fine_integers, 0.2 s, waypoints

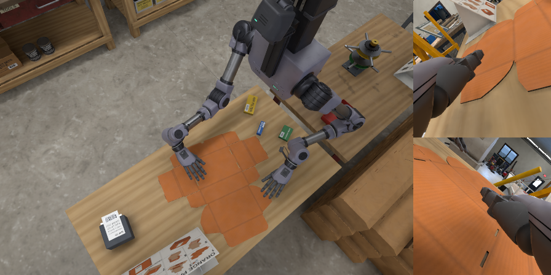R 544 33 811, -1 30 -95, -4 95 30, 29, tips 56 104 75, 30 140 101, 5 154 102, -20 145 97, -44 120 88. L 266 357 820, 22 5 -97, -95 -20 -22, 28, tips 55 -104 75, 30 -140 101, 5 -153 102, -20 -144 98, -44 -119 89. Base. Camera 837 421 2190, -30 -31 -90, -79 62 5
54353,3331,81144,694,-30979,-4722,2855,5560,10355,7451,2993,14046,10062,500,15375,10212,-2011,14475,9739,-4378,11995,8821,26622,35702,82033,-22984,18623,-2101,2775,5538,-10383,7477,2987,-13998,10116,500,-15317,10216,-2008,-14445,9765,-4361,-11923,8903,0,0,0

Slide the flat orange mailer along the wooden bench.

55225,5568,77125,1227,-31069,-3631,2853,5603,10320,7507,3055,14237,9702,500,15375,10221,-1979,14489,9726,-4392,12142,8568,26503,35665,77032,-23027,18589,-2094,2826,5537,-10381,7479,3055,-14234,9703,500,-15320,10212,-1989,-14360,9891,-4392,-12139,8569,-1,1,3
